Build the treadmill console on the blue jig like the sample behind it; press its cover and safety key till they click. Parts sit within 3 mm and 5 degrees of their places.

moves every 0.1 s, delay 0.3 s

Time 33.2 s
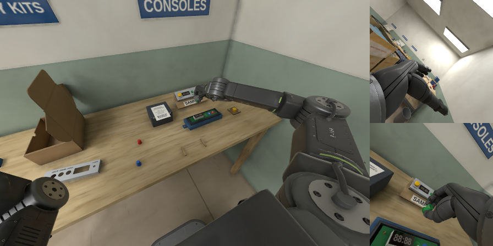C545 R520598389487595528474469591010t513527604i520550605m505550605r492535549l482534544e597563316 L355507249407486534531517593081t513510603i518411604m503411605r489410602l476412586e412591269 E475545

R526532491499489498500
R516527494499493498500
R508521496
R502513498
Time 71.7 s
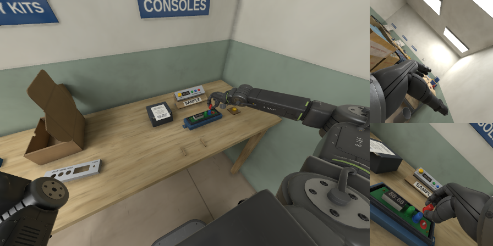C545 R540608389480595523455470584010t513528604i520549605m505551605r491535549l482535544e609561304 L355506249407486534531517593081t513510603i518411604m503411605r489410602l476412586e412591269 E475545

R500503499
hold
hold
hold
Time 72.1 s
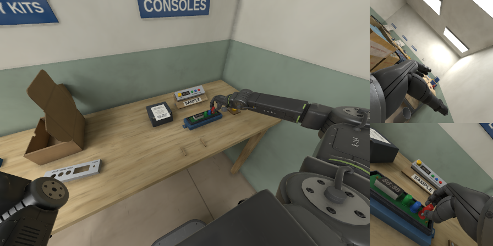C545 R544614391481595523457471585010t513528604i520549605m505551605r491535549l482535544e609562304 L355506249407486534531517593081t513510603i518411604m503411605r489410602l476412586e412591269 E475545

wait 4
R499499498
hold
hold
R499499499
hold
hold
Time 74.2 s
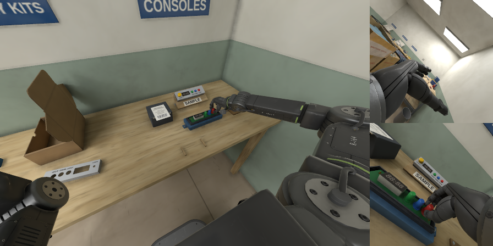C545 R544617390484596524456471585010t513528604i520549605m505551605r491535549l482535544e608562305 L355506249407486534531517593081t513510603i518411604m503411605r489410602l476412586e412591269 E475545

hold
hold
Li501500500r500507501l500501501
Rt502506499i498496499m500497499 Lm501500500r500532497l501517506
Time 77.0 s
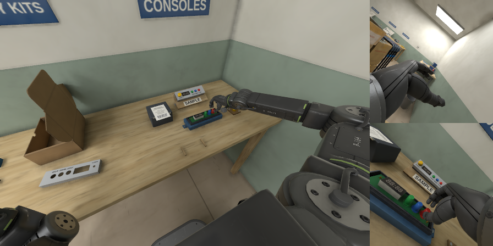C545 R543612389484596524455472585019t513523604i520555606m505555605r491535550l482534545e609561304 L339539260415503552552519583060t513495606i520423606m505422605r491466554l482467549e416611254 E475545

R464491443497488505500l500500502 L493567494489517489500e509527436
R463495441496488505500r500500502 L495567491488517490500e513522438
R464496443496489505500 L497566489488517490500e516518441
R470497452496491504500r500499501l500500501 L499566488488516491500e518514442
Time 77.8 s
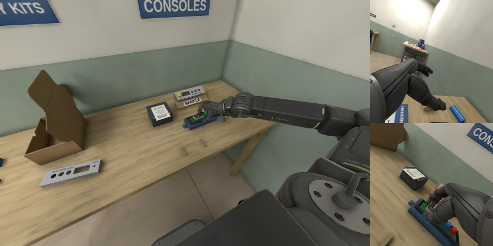C545 R523603358471595513440472575020t512523604i520556606m505556605r491534555l482533550e614559297 L335584259444537574583521552073t513504604i520418606m505418605r491466555l482467550e425629219 E475545

L501538494492509496500
L501523496495506498500
hold
hold
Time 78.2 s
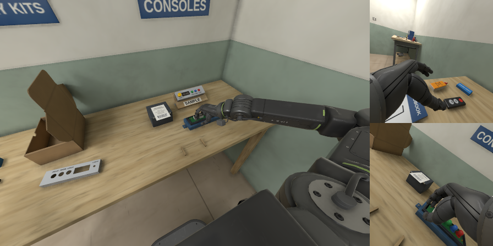C545 R520603354469595511438472573020t512523604i520556606m505556605r491534556l482533550e614559297 L336604256460550577591520535073t513504604i520418606m505418605r491466555l482467550e430630202 E475545

hold
hold
hold
hold
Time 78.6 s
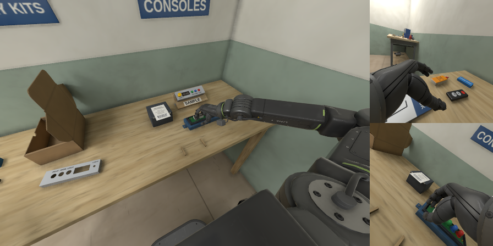C545 R520603354469595510438472573020t512523604i520556606m505556605r491534556l482533550e614559297 L336608256463553576593520531073t513504604i520418606m505418605r491466555l482467550e431629198 E475545

L500499499
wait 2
L500498499
R501495500e500495500 L500495499e499495499
R501489500e500489500 L500488499e499488498
R500481499e500481500 L500481499e500480499
R500474499e500475500 L501474499e499475500
R500468499e500472500 L501468499e498472501
R500466499e500472500 L500467499e497472501
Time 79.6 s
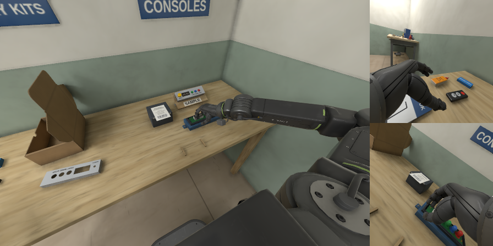C545 R520603354469595510438472573020t512523604i520556606m505556605r491534556l482533550e614559297 L336608255463553576593520531073t513504604i520418606m505418605r491466555l482467550e430629198 E475545

R500469499e500473500 L500469499e498472500
R500471499e500473500 L500471499e499473500
R500472499e500473500 L500472499e499473500
R500473499e500473500 L500474499e500473500
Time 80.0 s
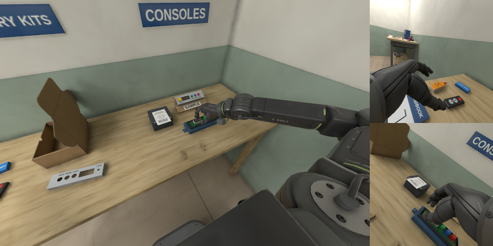C545 R520602354469595510438472573020t512523604i520556606m505556605r491534556l482533550e614559297 L336607256463553576593520531073t513504604i520418606m505418605r491466555l482467550e430629198 E475545

R501473499e500473500 L500474499e500473500
R501473499e500473500 L500474499e500473500
R500473499e500473500 L500473499e500473501
R500473499e500473500 L500472499e500473501
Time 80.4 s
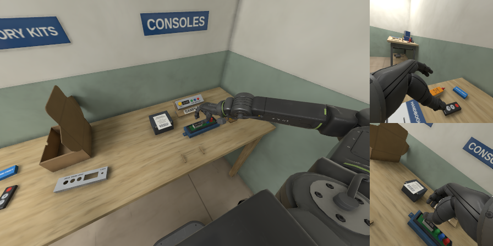C545 R520601354469595510438472573020t512523604i520556606m505556605r491534556l482533550e614558297 L336606255463553576593520531073t513504604i520418606m505418605r491466555l482467550e430629198 E475545

R500473499e500473500 L500472499e500473500
R500472499e500473500 L501473499e500473500
R500473499e500473500 L501474499e500473500
R500475499e500474500 L501475499e501474500
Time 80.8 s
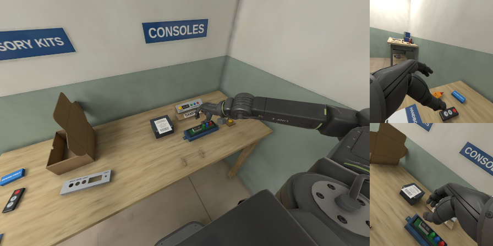C545 R520601354469595510438472573020t512523604i520556606m505556605r491534556l482533550e614557297 L336607255463553576593520531073t513504604i520418606m505418605r491466555l482467550e430628198 E475545

R500480499e500475501 L500480499e503475500
R500486499e500482501 L500487499e503482500
hold
hold
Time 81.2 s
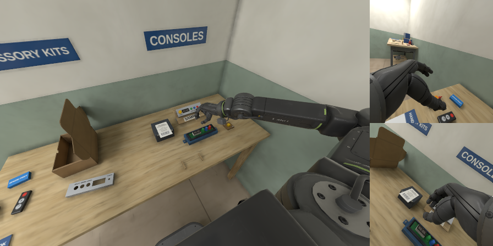C545 R520601354469595510438472573020t512523604i520556606m505556605r491534556l482533550e614558297 L336607256463553576593520531073t513504604i520418606m505418605r491466555l482467550e430629197 E475545

hold
hold
L503501501498502499500
L507504505496504499500
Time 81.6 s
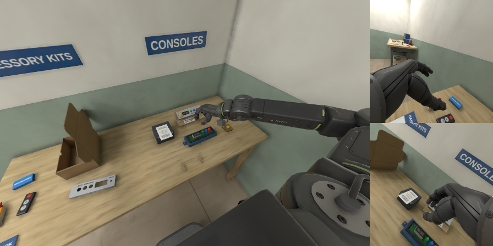C545 R520603354469595510438472573020t512523604i520556606m505556605r491534556l482533550e614559297 L336608256463553576593520531073t513504604i520418606m505418605r491466555l482467550e431629197 E475545

L512509511492509498500
L517512516489513497500
L520515519487516497500
L522517520485517497500
L522518520484518497500
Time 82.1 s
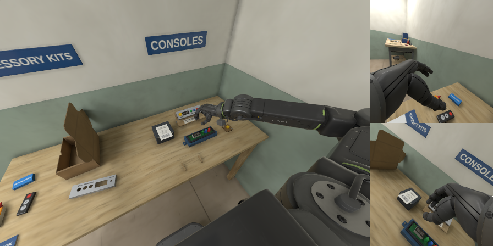C545 R520603354469595510438472573020t512523604i520556606m505556605r491534556l482533550e614559297 L338610257467557575594520526073t513504604i520418606m505418605r491466555l482467550e430629196 E475545

L522519520484518498500
L522520520484519499500
L522521520484519500500
L522522520484519501500
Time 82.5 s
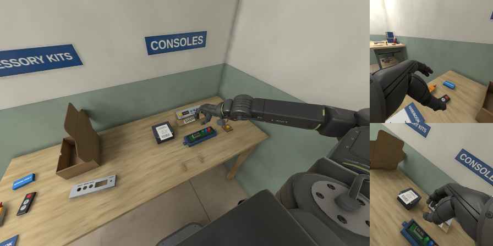C545 R520603354469595510438472573020t512523604i520556606m505556605r491534556l482533550e614559297 L345616264482569570598520505073t513504604i520418606m505418605r491466555l482467550e427626190 E475545

L522522519484518501500
L522523519484518502500
L522523519484518503500
L521524519484519504500
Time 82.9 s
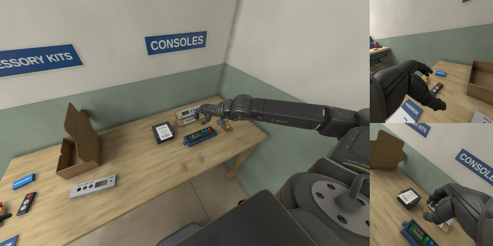C545 R520603354469595510438472573020t512523604i520556606m505556605r491534556l482533550e614559297 L353623271496582558596518481073t513504604i520418606m505418605r491466555l482467550e421622187 E475545

L521524518484519505500
L521524518485518506500
L522524519486518507500
L522523520486518508500
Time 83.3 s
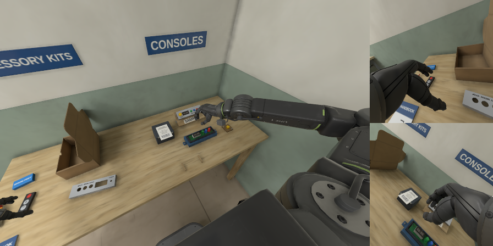C545 R520603354469595510438472573020t512523604i520556606m505556605r491534556l482533550e614559297 L361632277504591542589516458073t513504604i520418606m505418605r491466555l482467550e416619186 E475545

L523523520486519508500
L523521521487519509500
L524521522487518509500
L524519523488518510500
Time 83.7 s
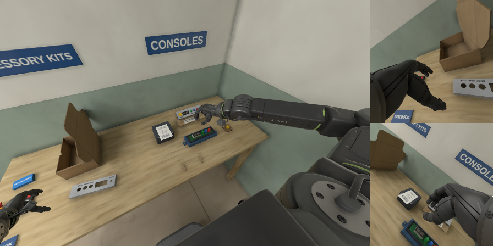C545 R520603354469595510438472573020t512523604i520556606m505556605r491534556l482533550e614559297 L368640283503597524577513438073t513504604i520418606m505418605r491466555l482467550e411617189 E475545

L524518524488518511500
L524518524489518512500
L524518525490518512500
L523518524491518512500
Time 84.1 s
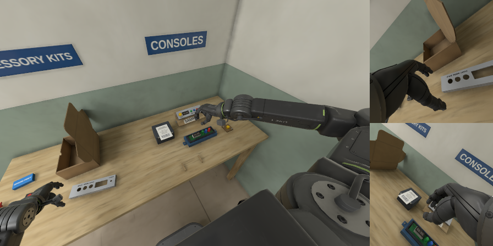C545 R520603354469595510438472573020t512523604i520556606m505556605r491534556l482533550e614559297 L375648290496600509561510421073t513504604i520418606m505418605r491466555l482467550e408617195 E475545

L521518522492517512500
L517515518493514510500
L513512513495511508500
L508507507497507505500
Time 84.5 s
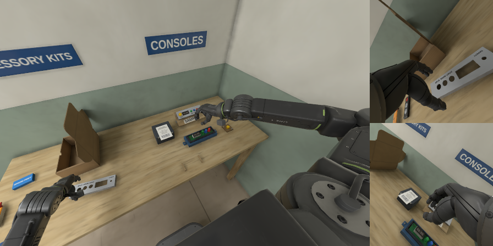C545 R520603354469595510438472573020t512523604i520556606m505556605r491534556l482533550e614559297 L383654298483598499542506410073t513504604i520418606m505418605r491466555l482467550e407618202 E475545

L504504503
hold
hold
hold
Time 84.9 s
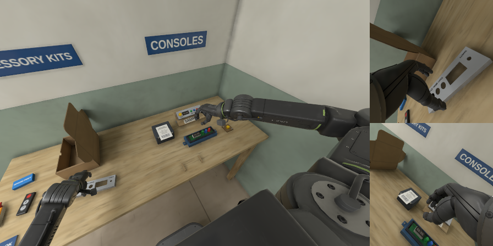C545 R520603354469595510438472573020t512523604i520556606m505556605r491534556l482533550e614559297 L387658303472596495529503404073t513504604i520418606m505418605r491466555l482467550e407619207 E475545

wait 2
L502504500
L504508501
L506515502
L506519503t500496500i500501500m500503500
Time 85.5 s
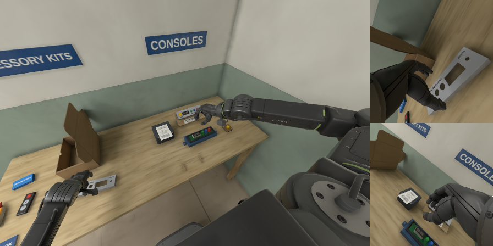C545 R520603354469595510438472573020t512523604i520556606m505556605r491534556l482533550e614559297 L387659303472596495528503404073t513504604i520418606m505418605r491466555l482467550e407619208 E475545

L505520502t500491500i500507500m500508500
L504517501t500487500i500510500m500512500
L502512500t500490500i500510499m500511500
L500507499501500500500t500495500i500503500m500505500
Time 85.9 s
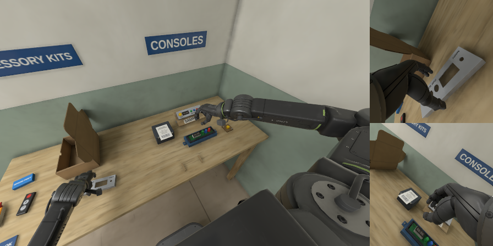C545 R520603354469595510438472573020t512523604i520556606m505556605r491534556l482533550e614559297 L389664304472596495528503404069t513501604i520419606m505420605r491466555l482467550e409621209 E475545

L500504499t501495500i500499500m500502500
Lt501486499i500503500m500505499r500500498l501500498
Lt502478498i499508500m500510498
Lt502477497i499509500m500511498r500500497l501500498
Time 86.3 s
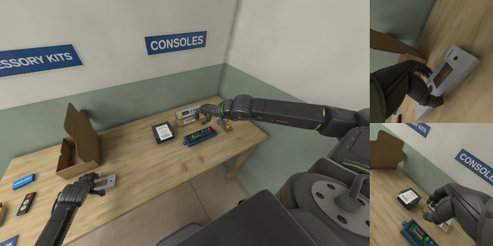C545 R520603354469595510438472573020t512523604i520556606m505556605r491534556l482533550e614559297 L390668305471596495528504404055t512495604i520427605m505427605r491466555l482467550e411622210 E475545

Lt503476497i499510500m500512498l501500498
Lr500500498
Lr500500498l500500498
Lr500500498l500500498
L500498499
L500492499r500500498l500500498
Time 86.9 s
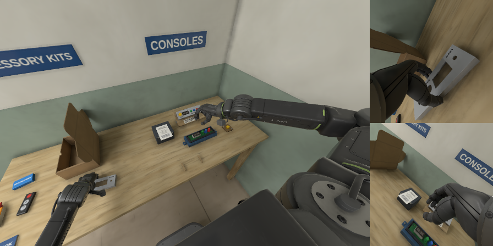C545 R520603354469595510438472573020t512523604i520556606m505556605r491534556l482533550e614559297 L390668305471596496528504404053t512493604i519428606m505428605r492467551l483467546e411622210 E475545

L502484496500503500500
L506474491500506500500
R501499498 L512469483500512500500
L520469476500517500500r500499499l500499499e477478470
L528471474500521500500
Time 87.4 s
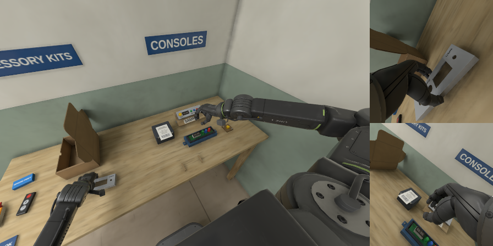C545 R520603354469595510438472573020t512523604i520556606m505556605r491534556l482533550e614559297 L390666305472596496527504404053t513493604i519427606m505428605r492467549l482467544e411622209 E475545

L535473476500524500500
L541474483500525499500
L543472490500525499500t500477496r500499499l500499500
L544470495500525499500
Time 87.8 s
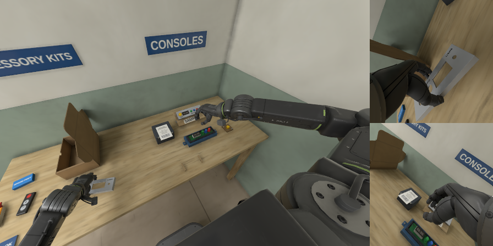C545 R521603354469595510438472573020t512523604i520556606m505556605r491534556l482533550e614559297 L395656299471596501511504401053t514493605i519427606m505428605r492466548l482466543e404616201 E475545

L542469498499524499500
L537472498499521499500
L529477499500516500500
L519484499500511500500
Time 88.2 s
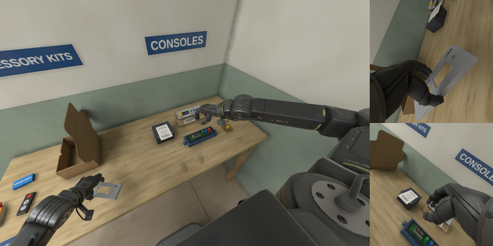C545 R521603354469595510438472573020t512523604i520556606m505556605r491534556l482533550e614559297 L411646295472596510479504402052t513492604i519427606m505427605r492465547l481465543e397608197 E475545

L511491499
hold
L502498499500501499500
hold
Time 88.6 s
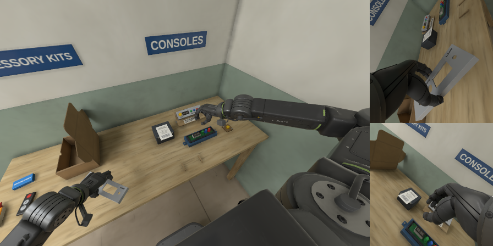C545 R521603354469595510438472573020t512523604i520556606m505556605r491534556l482533550e614559297 L420639295474596514463503407052t513492604i519427606m505427605r492465547l481465543e395606199 E475545

hold
B500500499
B504496493
B510489481
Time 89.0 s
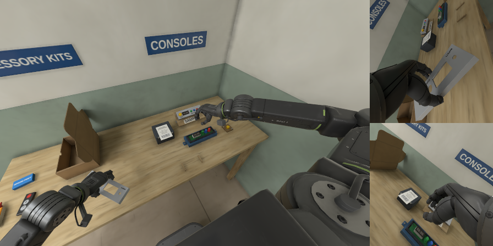C545 R521603354469595510438472573020t512523604i520556606m505556605r491534556l482533550e614559297 L421638295475596514461503408052t513492604i519427606m505427605r492465547l481465543e395606199 E475545

L501500501 B516481467
B522474454
B527467443
B531462435
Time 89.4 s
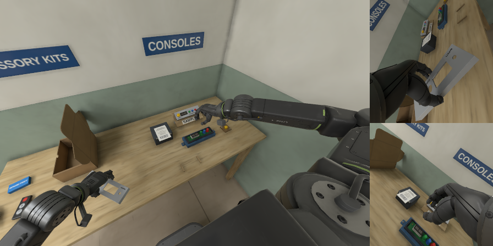C545 R521602355470595511438472573020t512523604i520556606m505556605r491534556l482533550e615559299 L421638296476596515461504408052t513492604i519427606m505427605r492465547l481465543e396606201 E475545

B533459430
Lt499477497i500510499r499499500 B534458427
B534457426
B533459429
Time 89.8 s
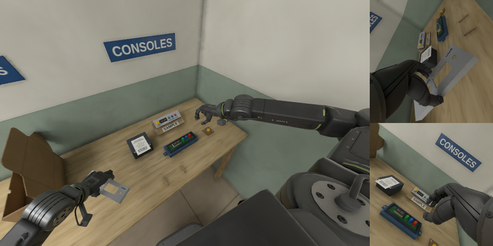C545 R521603354470595510438472573020t512523604i520556606m505556605r491534556l482533550e615559297 L421638295476596514461504408052t513492604i519427606m505427605r492465547l481465543e396606199 E475545

B530462435
B526467443
Lt503477497 B522473453
B517481465
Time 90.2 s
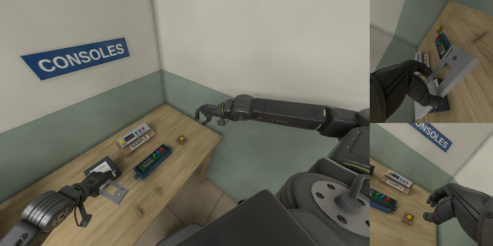C545 R521603354469595510438472573020t512523604i520556606m505556605r491534556l482533550e614559296 L421638295475596514461503408053t511493604i520428605m505427605r491464547l481465543e395606198 E475545

B511488479
B504495492
hold
hold
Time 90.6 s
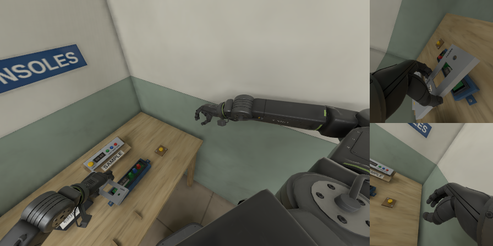C546 R520603353469595510438472573020t512523604i520556606m505556605r491534556l482533550e613558295 L420638294475596514461503408053t512493604i520428605m505427605r491464547l481465543e394606197 E475545

hold
hold
hold
hold
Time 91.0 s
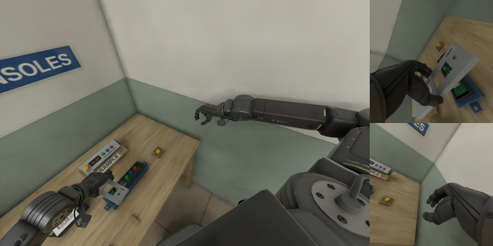C545 R521603354469595511438472573020t512523604i520556606m505556605r491534556l482533550e614559297 L421638295475596514461504408053t512493604i520428605m505427605r491464547l481465543e395606199 E475545

hold
hold
L500500499500503500500
L501501501500506500500
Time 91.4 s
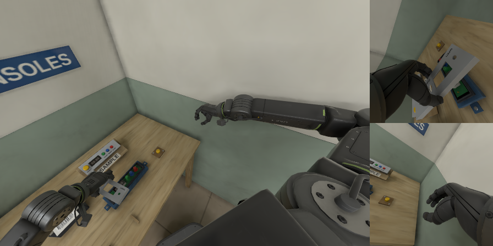C545 R520603354469595510438472573020t512523604i520556606m505556605r491534556l482533550e614559297 L421638295475596514461503408053t512493604i520428605m505427605r491464547l481465543e395606199 E475545

L502502503500512500500
L503503504500517500500
L503504505501521500500
L504505505501524500500
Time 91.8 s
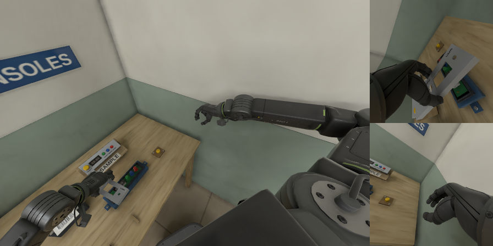C545 R521603354469595510438472573020t512523604i520556606m505556605r491534556l482533550e614559297 L421639295476596515457503410053t512493604i520428605m505427605r491464547l481465543e394605199 E475545

L504505505501525500500
L503506505501525500500
L504506505501525500500
L504506505500525500500
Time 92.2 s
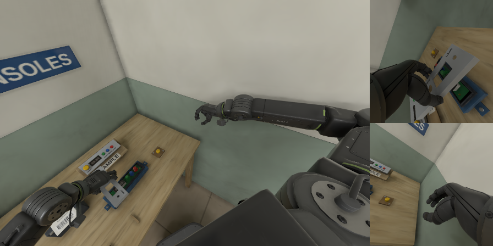C545 R521603354469595510438472573020t512523604i520556606m505556605r491534556l482533550e614559297 L422640297479596520440503420053t512493604i520428605m505427605r491464547l481465543e391602201 E475545

L504506505500525501500t503477497
L504506504501525500500
L505506504501525500500
L505506504501525500500
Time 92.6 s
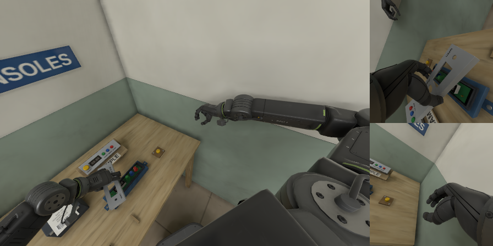C545 R521603354469595510438472573020t512523604i520556606m505556605r491534556l482533550e614559297 L424642299486596525419504441053t512493604i520428605m505427605r491464547l481465543e389600205 E475545

L505505505501525500500
L504505506500525500500
L505504506500525500500
L505503507501525500500e503502528
